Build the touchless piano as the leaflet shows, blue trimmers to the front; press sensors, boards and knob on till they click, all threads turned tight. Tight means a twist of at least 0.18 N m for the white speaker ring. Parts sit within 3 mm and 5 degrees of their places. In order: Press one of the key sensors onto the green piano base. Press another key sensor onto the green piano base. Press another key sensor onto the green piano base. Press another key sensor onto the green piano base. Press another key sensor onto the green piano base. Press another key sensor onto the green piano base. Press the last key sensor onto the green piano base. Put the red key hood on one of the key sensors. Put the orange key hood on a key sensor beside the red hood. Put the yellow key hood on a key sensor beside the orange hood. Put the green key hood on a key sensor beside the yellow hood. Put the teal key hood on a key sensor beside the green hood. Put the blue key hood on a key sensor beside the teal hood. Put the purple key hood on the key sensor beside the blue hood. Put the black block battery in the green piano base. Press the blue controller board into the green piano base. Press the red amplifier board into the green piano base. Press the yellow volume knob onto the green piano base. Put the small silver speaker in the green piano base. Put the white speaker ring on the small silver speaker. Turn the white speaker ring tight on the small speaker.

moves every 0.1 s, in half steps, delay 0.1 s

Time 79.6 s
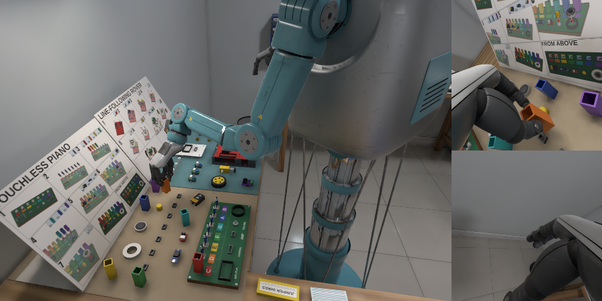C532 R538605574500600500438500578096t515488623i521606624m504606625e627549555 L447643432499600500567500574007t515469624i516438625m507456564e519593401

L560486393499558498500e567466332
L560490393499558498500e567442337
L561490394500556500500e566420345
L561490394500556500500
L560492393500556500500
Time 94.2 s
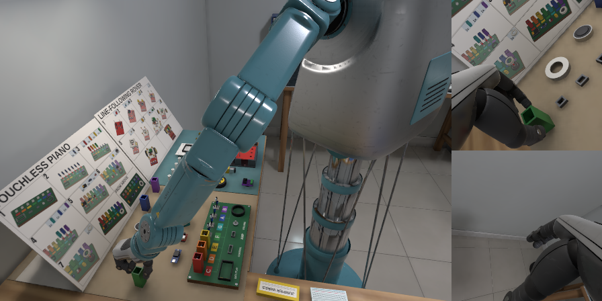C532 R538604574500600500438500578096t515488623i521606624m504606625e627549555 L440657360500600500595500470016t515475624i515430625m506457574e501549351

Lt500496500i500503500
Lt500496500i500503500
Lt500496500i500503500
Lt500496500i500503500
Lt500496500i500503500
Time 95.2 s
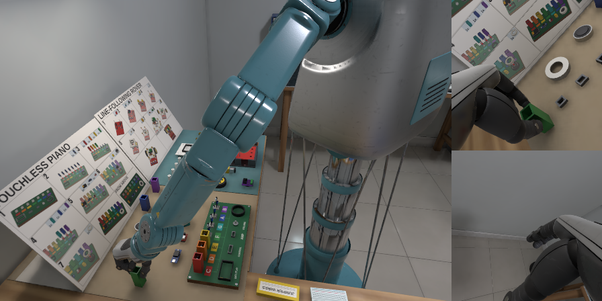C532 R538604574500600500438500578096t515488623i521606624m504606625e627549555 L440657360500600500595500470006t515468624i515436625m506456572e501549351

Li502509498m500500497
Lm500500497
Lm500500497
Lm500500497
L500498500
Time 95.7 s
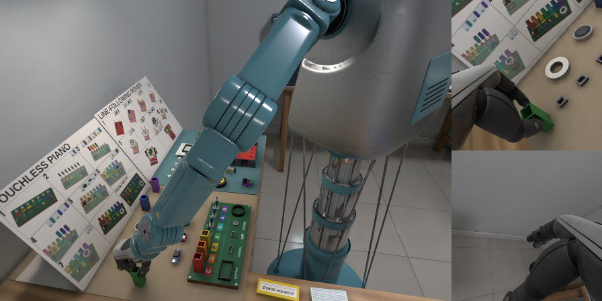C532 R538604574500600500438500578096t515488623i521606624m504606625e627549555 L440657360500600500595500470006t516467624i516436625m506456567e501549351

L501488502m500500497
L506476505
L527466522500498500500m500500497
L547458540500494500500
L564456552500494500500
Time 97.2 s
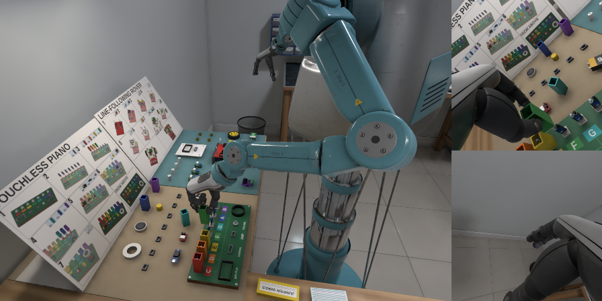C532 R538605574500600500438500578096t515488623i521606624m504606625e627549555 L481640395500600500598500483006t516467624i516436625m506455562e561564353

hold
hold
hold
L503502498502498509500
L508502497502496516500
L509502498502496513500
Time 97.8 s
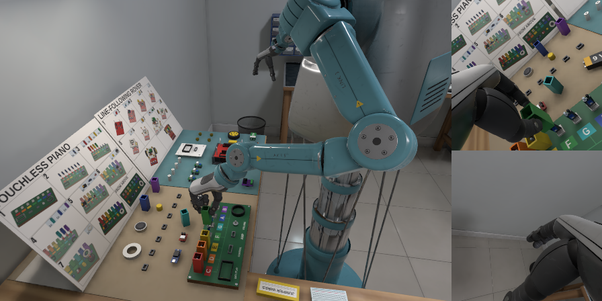C532 R538604574500600500438500578096t515488623i521606624m504606625e627549555 L481641395496600500599504483006t516467624i516436625m506455562e566565356

hold
L500510500
L497522500
L500532500
L500538500
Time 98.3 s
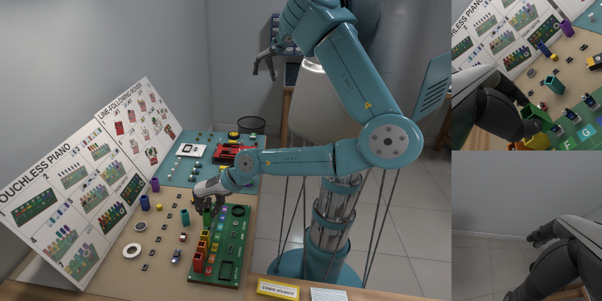C532 R538604574500600500438500578096t515488623i521606624m504606625e627549555 L482644395492600501599508485006t516467624i516436625m506455562e567568359

L500540500
L500540500
L501530502
L500520500
L500510500
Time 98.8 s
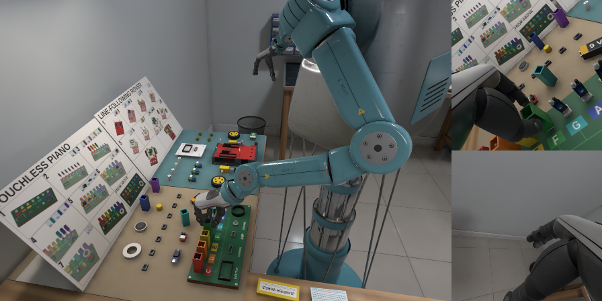C532 R538604574500600500438500578096t515488623i521606624m504606625e627549555 L482653395492600501599508485006t516467624i516436625m506455562e566572362

Lt502490497i500509497
hold
hold
Lt501495499i501505499
L499498498t499500500i501500500
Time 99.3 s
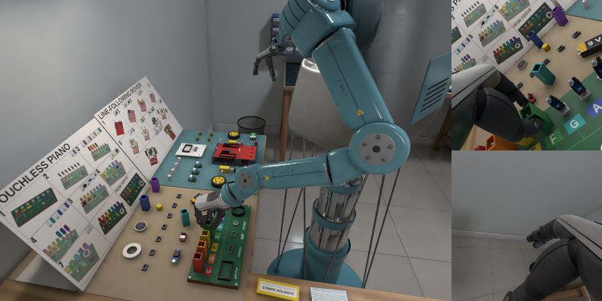C532 R538604574500600500438500578096t515488623i521606624m504606625e627549555 L482654395492600501599508485007t516467624i515436625m506455562e566572363

Lt500501500i501499500
Lt500501500i500498500
L500498500t500502500i500498500
L500496500t500503500i500497500
L500484500t500508500i500495500m500501504
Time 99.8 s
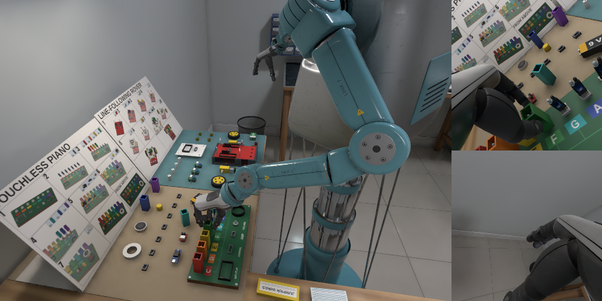C532 R538604574500600500438500578096t515488623i521606624m504606625e627549555 L482653395492600501599508485011t515470624i516433625m506455562e566572362

L498470501500498500500i499497500m500501506
L490454507500492500500m500500507
L478448517500482497500m500500506e499510508
L455474536501462494500m500500502e475552546
L433508550501444492500m500500502e443584578
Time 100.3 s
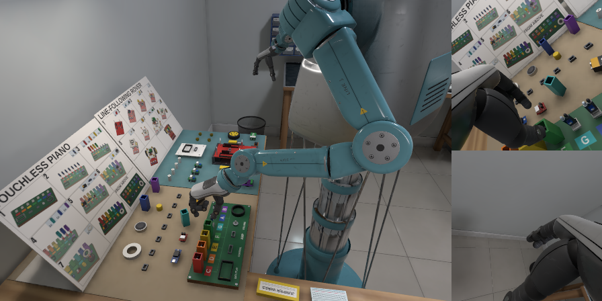C532 R538604574500600500438500578096t515488623i521606624m504606625e627549555 L477644399494600501600506499019t515477624i515430625m506456571e565575365

L426526555501438492500m500500502e422586586
L432524549500444493500e415568574
L452516536499460496500m500500502e432542553
L470508523500476497500m500500502e455522534
L486504511500488497500e479510516
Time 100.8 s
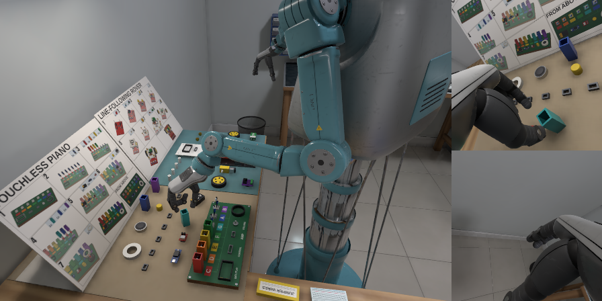C532 R538604574500600500438500578096t515488623i521606624m504606625e627549555 L462649409500600500591500541019t515477624i515430625m506457573e548590382

L497502502500496500500
hold
hold
L501508502e495498496
L501516502e490496490
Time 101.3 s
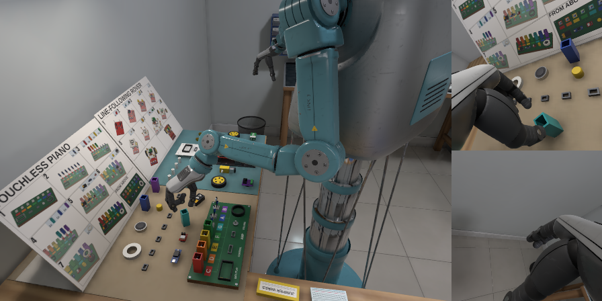C532 R538604574500600500438500578096t515488623i521606624m504606625e627549555 L462649410500600500591500542019t515477624i515430625m506457574e547590382

L502528499e484494485
L502534499e480494483
L500530500e482496486
L500520500e486498491
L500510500e491498494
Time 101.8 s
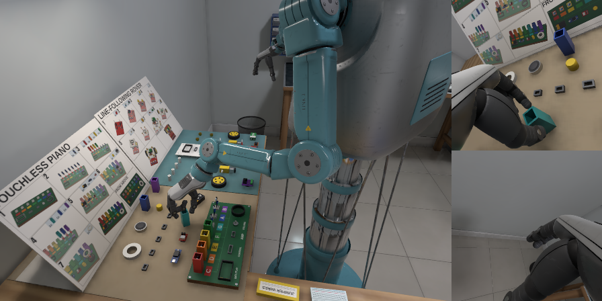C532 R538605574500600500438500578096t515488623i521606624m504606625e627550555 L462657410500600500591500542019t515477624i515430625m506457574e543589379

hold
hold
Lt500497500i500502500
Lt500495500i500504500
Lt500495500
Lt500495500i500504500
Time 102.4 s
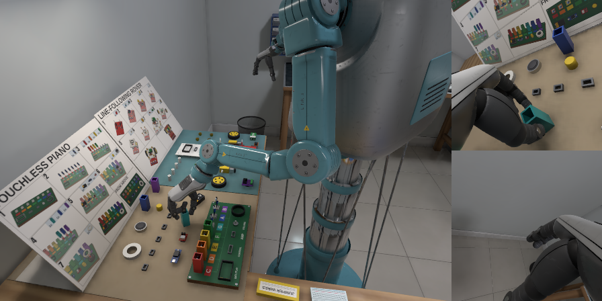C532 R538604574500600500438500578096t515488623i521606624m504606625e627549555 L462657410500600500591500542013t515473624i515432625m506457574e542589378

Lt500496500i500504500
Lt500496500i500504500
Lt499496500i500504500
Lt500499500i500501500
Lt501496499i501504499m500500499
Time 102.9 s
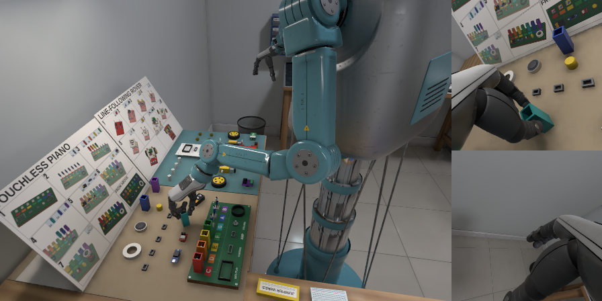C532 R538604574500600500438500578096t515488623i521606624m504606625e627549555 L462657410500600500591500542008t515469625i515436626m506457574e542589378

Lt501492497i501508497m500500497
Lt501490497i502510497
Lm500500497
Lt500490497m500500497
Lm500500497
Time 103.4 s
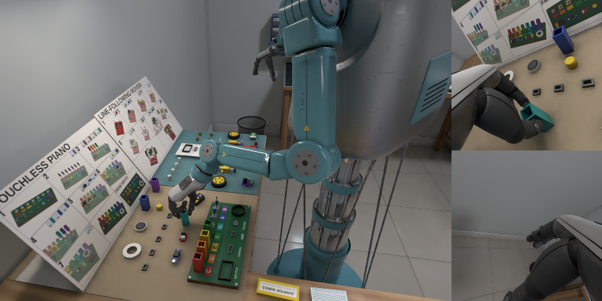C532 R538604574500600500438500578096t515488623i521606624m504606625e627549555 L462657410500600500591500542006t515468624i516437625m507456570e542589378

Lt501490497m500500497
L500498500
L503484498m500500497
L512466496500508500500
L537448490500532500500m500500497
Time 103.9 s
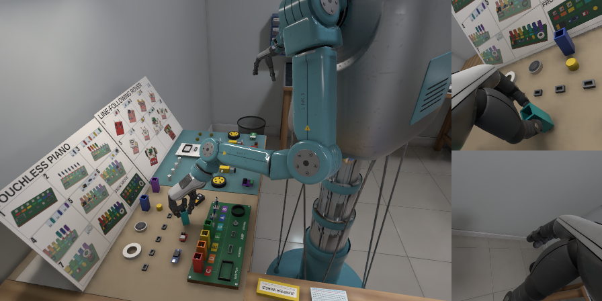C532 R538605574500600500438500578096t515488623i521606624m504606625e627549555 L463653410500600500591500540006t515468624i516437625m507456566e543588376

L564434482499558498500
L580430477499574498500e527390370
L580438480500574500500m500499499e514376379
L560470487502552499500
L534504495502526499500
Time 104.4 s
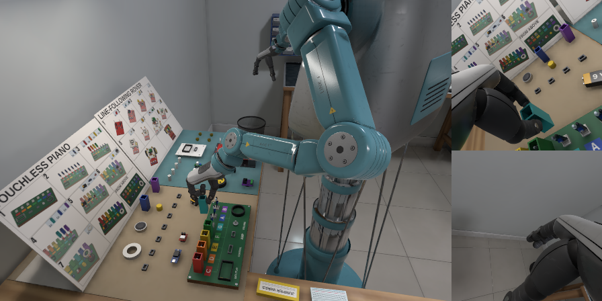C532 R538604574500600500438500578096t515488623i521606624m504606625e627549555 L481639405500600500599500487007t515468624i516437625m507456563e550564350

L514512499502510499500
L504506499
hold
hold
hold
hold
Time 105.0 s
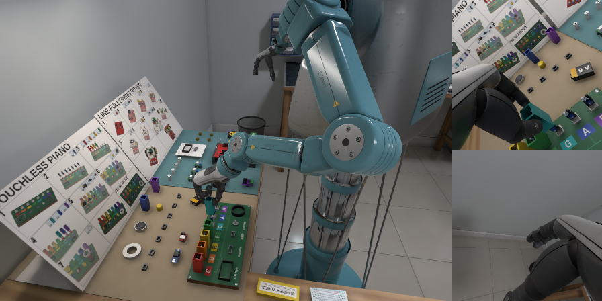C532 R538604574500600500438500578096t515488623i521606624m504606625e627549555 L483640405500600500598500482007t515468624i516437625m507455563e550563349

L504502499500496507500
L508502497501492514500t502490497i500510497
L509500498
L503502500
L500512500
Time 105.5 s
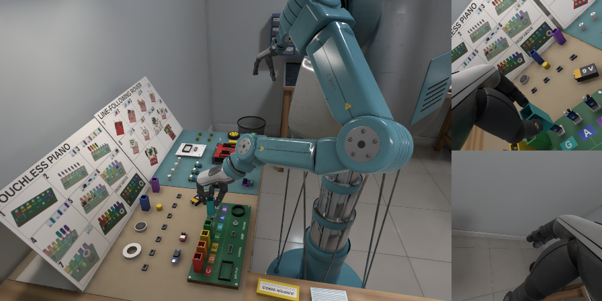C532 R538604574500600500438500578096t515488623i521606624m504606625e627549555 L484641404494600500599506486007t516468624i515437625m507455563e557565352

L499522498
L500530500
L501538502
L501542502
L500540500
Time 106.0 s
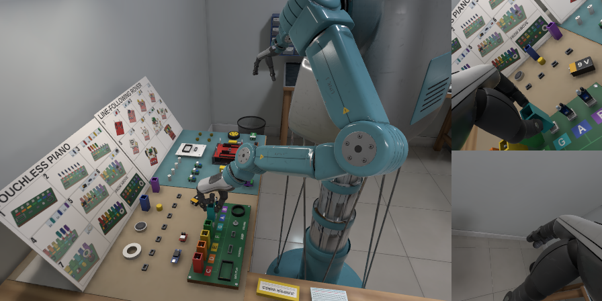C532 R538604574500600500438500578096t515488623i521606624m504606625e627549555 L484649404494600500599506486007t516468624i515437625m507455563e558569356

L500530500
L500520500
L502512499
L500504500
hold
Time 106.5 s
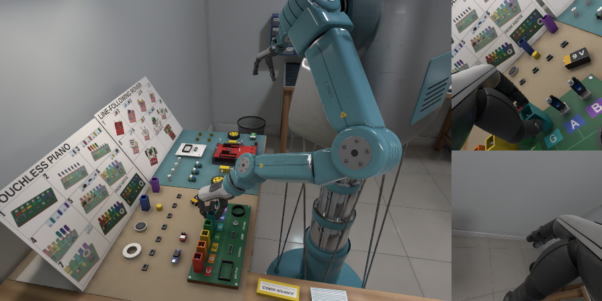C532 R538604574500600500438500578096t515488623i521606624m504606625e627549555 L483654404494600501599506486007t516468624i515437625m507455563e558571358

hold
L500500500t501495499i501505499
L500498500t500499500i500501500
Lt500501500i500499500
L500498500t500501500i500499500
Lt500502500i500498500
L500494500t500503500i500497500
L500478500t500506500i500495500m500500502e499488488
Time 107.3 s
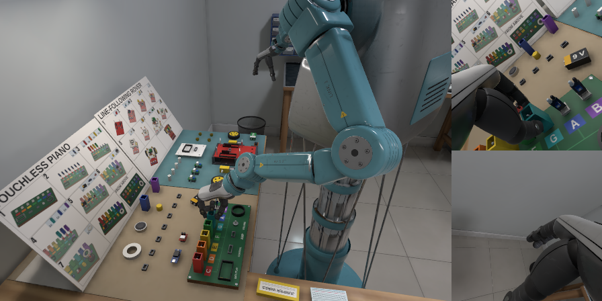C532 R538604574500600500438500578096t515488623i521606624m504606625e627549555 L484653404494600501599506486010t516470624i515434625m507455563e558571357

L496458501t500506500m500500506e494480479
L478440507e474480472
L455436516500502500500m500500506e445486474
L424464532499504498500m500500502e411510492
L398500541499504496500m500500502e386532515
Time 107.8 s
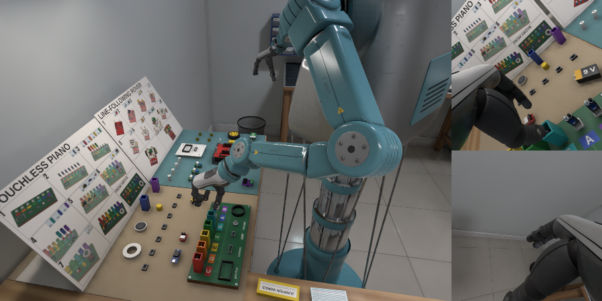C532 R538604574500600500438500578096t515488623i521606624m504606625e627549555 L477641407494600501599506485019t516477624i515430625m507456570e547568352

L385518546499504496500m499500502e378538531
L385520546500504497500e382530539
L385518546500504497500m500500502
L386518545500506497500m500500502
L391518544500506497500
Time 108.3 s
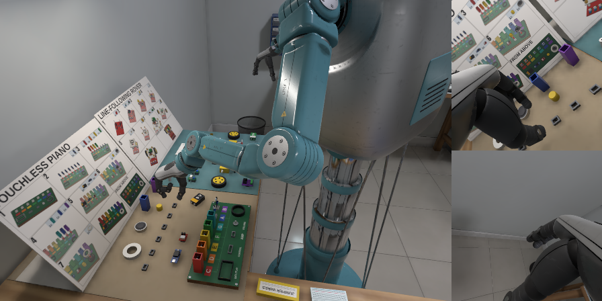C532 R538604574500600500438500578096t515488623i521606624m504606625e627550555 L447645419498600500598502481019t516477624i515429625m506456573e516576364

L400518540500504497500
L423512530499502498500m500500501
L452506519
L479502508
hold
